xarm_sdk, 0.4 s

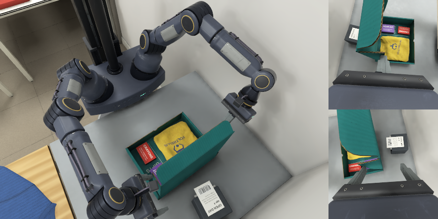R 675 -143 271, 4 54 -84, 100 -7 0, 100. L 597 197 272, 4 -54 -84, -100 -7 0, 0. Base. Camera 781 -181 985, -43 27 -86, 52 85 0
right.set_servo_cartesian([675.0, -142.8, 271.2, 179.8, -33.1, 86.0])
right.set_gripper_position(769)
left.set_servo_cartesian([597.4, 196.8, 272.4, -179.8, -32.9, -86.3])
left.set_gripper_position(0)
base.move(0.0, 0.0, 0.0)

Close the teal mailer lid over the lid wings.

right.set_servo_cartesian([648.3, -142.7, 263.1, 180.0, -33.0, 87.0])
left.set_servo_cartesian([571.1, 193.6, 264.1, -179.8, -33.0, -86.3])
left.set_gripper_position(3)
